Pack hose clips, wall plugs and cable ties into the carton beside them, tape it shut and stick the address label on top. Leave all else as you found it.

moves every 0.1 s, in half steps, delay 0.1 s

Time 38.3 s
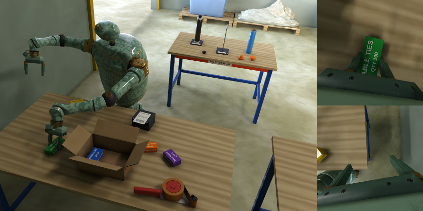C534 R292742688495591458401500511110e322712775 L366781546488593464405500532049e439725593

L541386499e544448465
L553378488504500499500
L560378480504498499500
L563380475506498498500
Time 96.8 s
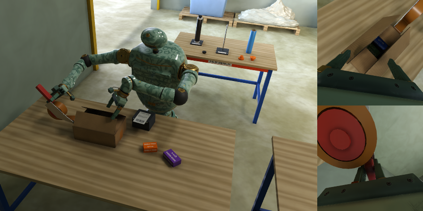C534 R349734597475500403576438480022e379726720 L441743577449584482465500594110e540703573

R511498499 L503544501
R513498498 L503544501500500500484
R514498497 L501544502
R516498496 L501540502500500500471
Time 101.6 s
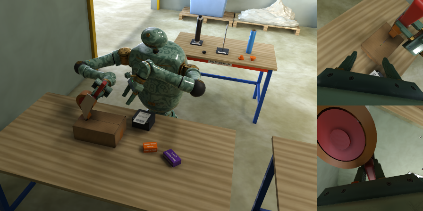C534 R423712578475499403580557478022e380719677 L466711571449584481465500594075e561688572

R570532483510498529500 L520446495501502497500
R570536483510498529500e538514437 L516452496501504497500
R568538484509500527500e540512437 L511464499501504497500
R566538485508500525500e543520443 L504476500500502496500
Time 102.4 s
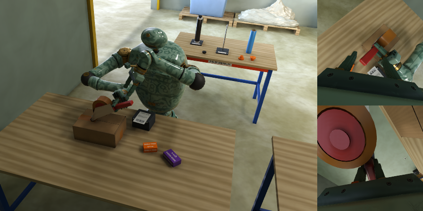C534 R450727571475499403543589488022e396726651 L465699571452587485470500595075e560679574

R547522490502498508500 L407516524502504495500
R548518489502498504500 L401520525502504495500
R552516487501500502500 L406524522502504495500
R556516487501500502500 L415530522502504495500
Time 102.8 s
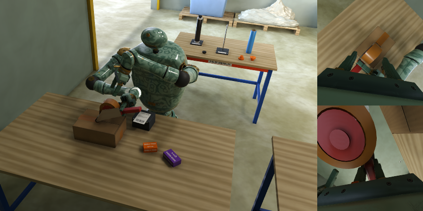C534 R461731568475500403534594491022e405729644 L445703576457589488473500596075e540678578

R560514486500500500500 L427546519502506495500
R561512487500500500500 L436568516501506493500
R560512486500498500500 L448588513501506493500
R558510487499498498500 L455602513501506493500
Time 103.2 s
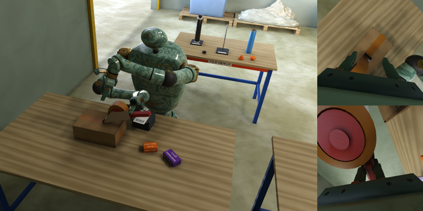C534 R473734565474500403528596492022e417733638 L430715579462592491477500597075e522682584

R556510487501500497500 L461608511502504495500
R551510490501500497500 L469610509500500496500
R544510489499498498500 L479604506
R536508491499498498500e535500489 L484594504499500498500
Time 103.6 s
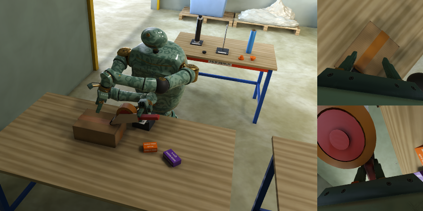C534 R485736562475500403523597494022e428735633 L422739582466594493479500598075e513695587

R530506494498500496500e530500492 L492580502
R525506496498500496500 L497564504
R521506496501500497500 L501548502
R514506497501500497500 L500536500
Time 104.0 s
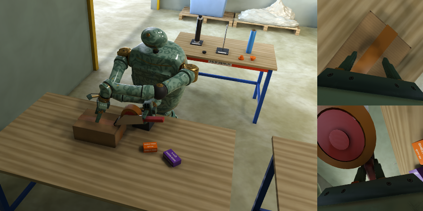C534 R491738560475500403520598494022e435734631 L421755582467594493479500598075e511705588

R508502498 L502520499
L501506502
hold
R498500501497500495500
hold
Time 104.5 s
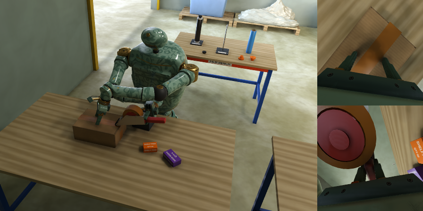C534 R493738560475500403519598495022e437734631 L421758582466594492479500598075e512708587

R502500499
R515500495
R530500492498500496500
R534500492
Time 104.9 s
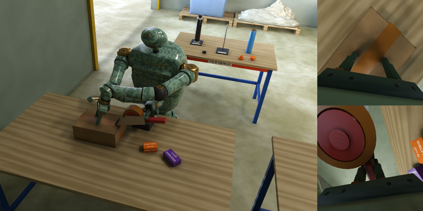C534 R494738559475500403519598495022e439734630 L421758582466594492479500598075e512708587

R530498494
R527498496500500500500
R523500497
R514510497
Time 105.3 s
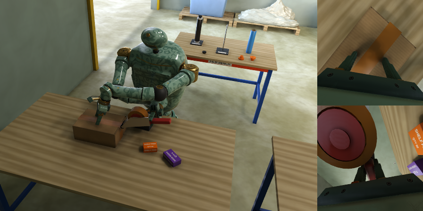C534 R501739557475500403522597494022e446735629 L421758582466594492479500598075e512708587

R504518500
R495514503
R488506504
R482500504
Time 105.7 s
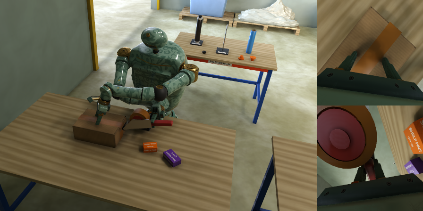C534 R502742557475500403521598495022e447736630 L421758582466594492479500598075e512708587

R480498505500500500500
R487496504
hold
hold
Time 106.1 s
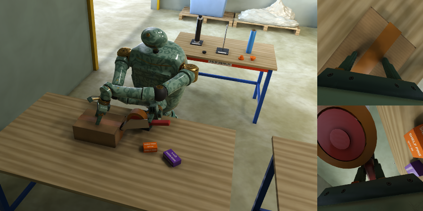C534 R499742558475500403523597494022e444736630 L421758582466594492479500598075e512708587

R496506502
R495516503
R494518501499500503500
R494516501499502503500
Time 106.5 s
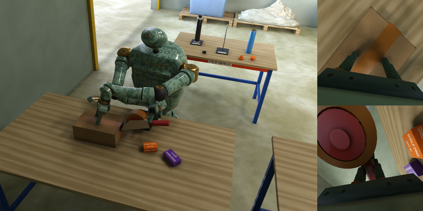C534 R499744558475500403523597494022e444737631 L421758582466594492479500598075e512708587

R494514501
R496510500
R496506500
R496504502
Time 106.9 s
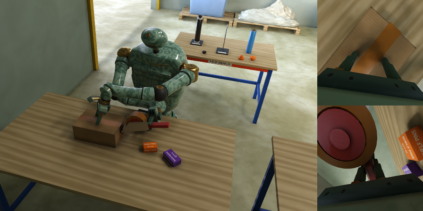C534 R498747558475500403524597493022e444738631 L421758582466594492479500598075e512708587

R500502500
R506498499502500504500 L501504502
R504492500500500500500 L499486503
R498488501498500496500 L495462503
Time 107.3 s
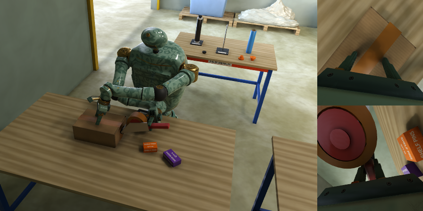C534 R499748558475500403523597494022e445739631 L421758582466594492479500598075e512708587

R493482504498500492500 L495432503
R491476504496500488500 L497414504
R487472504495500485500 L499402503501500502500e497442508
R483470506495500480500 L501400502500500504500e501442506
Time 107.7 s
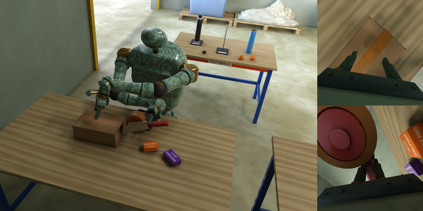C534 R498745558475500403530595492022e443739632 L420745582467594493479500598075e510701589

R477466507493500477500e475498504 L504392500497500508500e511442504
R471464510492500475500e471498505 L509386500496500511500
R470464511492500475500e469502509 L511390499497500513500
R464466509493500472500e467504510 L514396497497500513500
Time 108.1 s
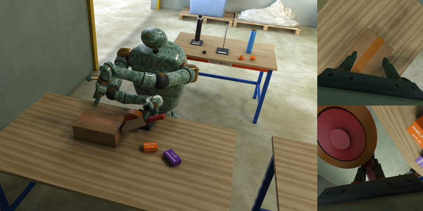C534 R493738560475500403548587488022e437739633 L420722582461592492479500598075e512688589

R458468510493502472500e464506513 L529404495497494513500
R454468512492502470500e461506515 L547410490496488511500
R449468514491500473500 L566424485496486511500
R447472515492500475500 L581436479496482511500
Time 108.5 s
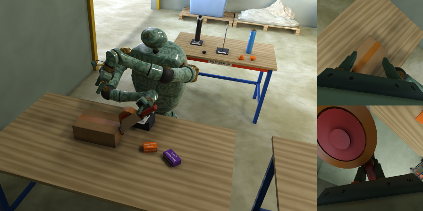C534 R484731562475500403567572483022e430740636 L427700580453588487474500597075e520677587

R456480511495502480500 L594452478496482511500
R469484509496502487500 L602464476498484510500
R483492506 L614470472497484508500
R496496502 L624474471496484509500
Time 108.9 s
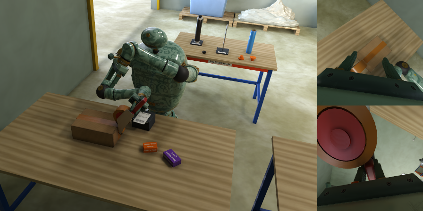C534 R474726564476500403579557480022e421742640 L446689575448583479462500593075e541672580

R508494498 L631478471496486509500
R521490496 L631484471496488506500
R531486496 L626490470496490506500
R535484494 L622492470496492506500
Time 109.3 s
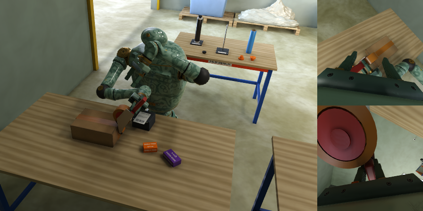C534 R476725564475500403579558480022e423742639 L474684569445578470453500588075e569673577

R532482493 L614496470498496505500
R527482496 L606500471497500504500
R523480497 L599504475497500504500
R519480497 L595504475497500504500
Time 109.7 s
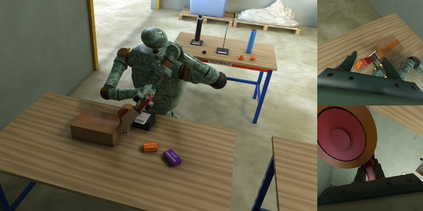C534 R482722562475500403579558480022e430741636 L499682562442574466450500586075e592680581

R513486498 L593504476497500504500
L583506479497500504500
R501496502500500500500 L550504488
hold
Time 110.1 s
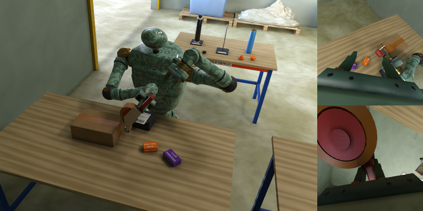C534 R485720561475500403579558480022e433740634 L519684557439571465450500586075e609689588

R499498503
hold
hold
hold
hold
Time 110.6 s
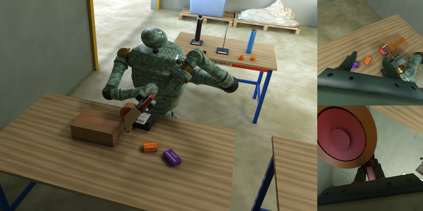C534 R485720562475500403579557480022e433740634 L521684556439571464450500586075e610690589

L499498503
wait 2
R499470498503500501500 L502500499494494496460
R493440495505502502500 L505504493485488492460
R466418495511502504500 L513504485474482484463
R430412499516502501500e467456492 L519502479465474475500
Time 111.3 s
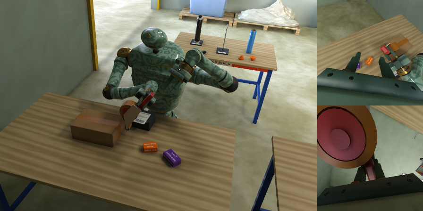C534 R484714561474502403579558480022e434738633 L522684556443571458446506584039e610689589

R395432505518502500500 L525496470457470468500
R374460512519504502500 L531492464452468462500
R367480515517504503500 L537490462449468456500
R366488522514502502500 L539486462447470453500
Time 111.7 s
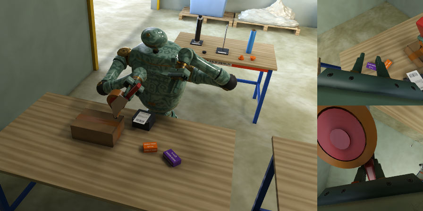C534 R464700562473515405579560487022e422731634 L527684549471563428436543564033e606685588

R366494531 L538482465448472450500
R369496538503502501500 L537482466448474450500
R371500546e409506595 L534482470446476451500
R374504552496502502500 L533484472446476451500
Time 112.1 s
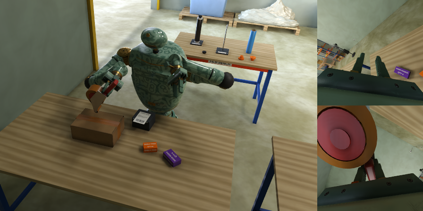C534 R434698568472521406579561490022e400730649 L535681541507534406451583526033e601682585

R377512559489500501500 L527488478446478451500
R382520563485500501500 L521490480445478452500
R391538563483500502500e455516665 L517492485443478453500
R405558561483500502500e477516664 L513496491442480455500
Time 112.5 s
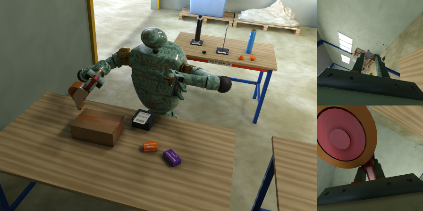C534 R408701580473514405579560486022e383732679 L541678536527487405484597483033e598687582

R442578549485500501500e497522629 L509502496441480458500e497534490
R479588533487498500500e514534587 L503506501439480459500e496546488
R497576517e519536551 L499514503437482460500e494546487
R501552511496500502500 L494518510437482462500e490544489
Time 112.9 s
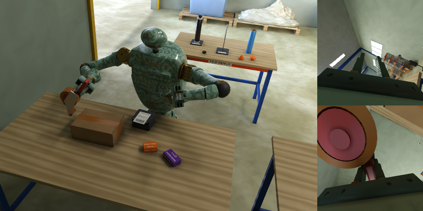C534 R394717591475502403579558480022e382738707 L542679534527439426521579443033e597694580

R503524505 L487524518435482463500e487548488
L482530522435482463500e483550488
L479536524436484465500e482548491
L474542529434486466500e481550494
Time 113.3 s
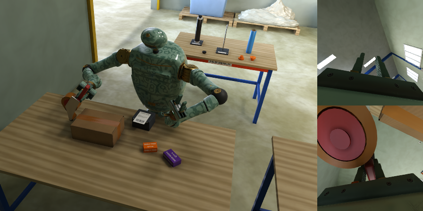C534 R394725592475500403579558479022e384742711 L539684537511406467548534419033e595704577

L470548533434486466500e477552494
R501498502 L468554534434486466500e475548495
L464560536432488467500e470546495
L462566537431490465500e470542495
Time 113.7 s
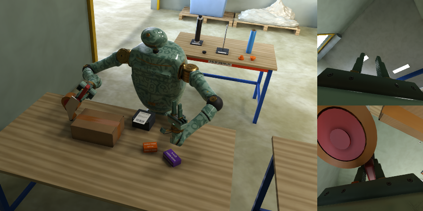C534 R394725592475500403579558479022e384742711 L532696544486402516558479422033e589715576

L460572536433492464500e469534496
L458576537433492464500e469524496
L456580538432494462500e471514496
L458584537436498461500e476494492
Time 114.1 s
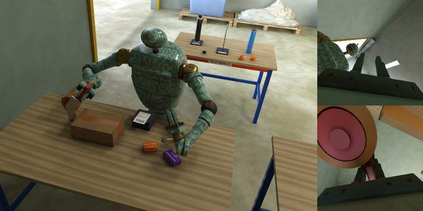C534 R394725592475500403579558479022e384742711 L524712551461429559550430449033e582723575

L459588534437500460500
L460588531439504459500
L467580528446506460500
L473572522452506462500
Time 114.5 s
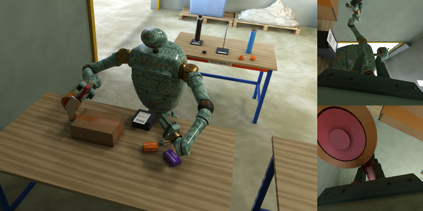C534 R394725592475500403579558479022e384742711 L514731558447478582524404489033e577718572

L481560516462506468500
L487546511471506474500
L493532508479506481500e488476495
L496518504485504487500e488478495
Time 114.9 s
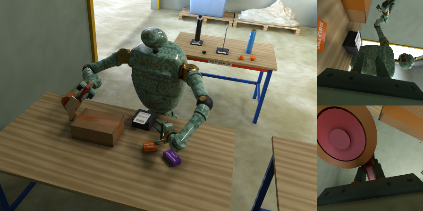C534 R394725592475500403579558479022e384742711 L510744562450515586500401517033e575711571

L499508503492502493500e495492498
hold
hold
hold
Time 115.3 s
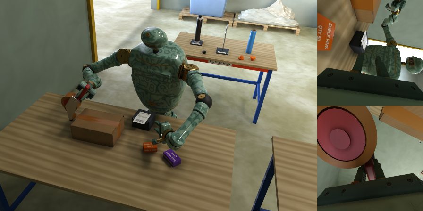C534 R394725592475500403579558479022e384742711 L509747562454524585494403524033e574709571

hold
hold
B499502497
B496508488
B492516474
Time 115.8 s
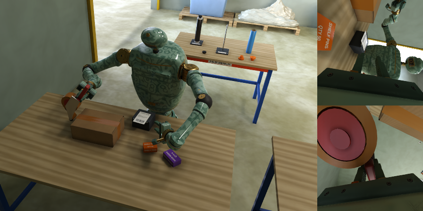C534 R394725592474500403579558479022e384742711 L509747562454523585494403524033e574709571

B488524461
B485531450
B483537441
B482542432
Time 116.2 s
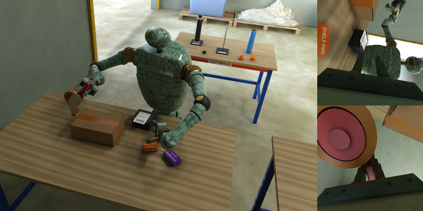C534 R394725606464500407576558471022e397742726 L505747564463523590497403524033e570709565

B481545428
B479546426
B479545427
B481543430
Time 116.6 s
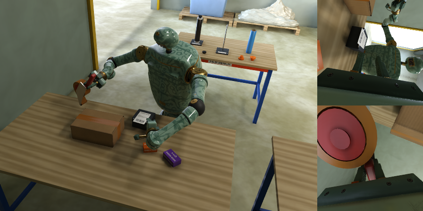C534 R398725634445500417568558455022e427742750 L497747568484523596502403524033e561709556

B482540436
B484535445
R502496501499500502500 B487529454
B490521465
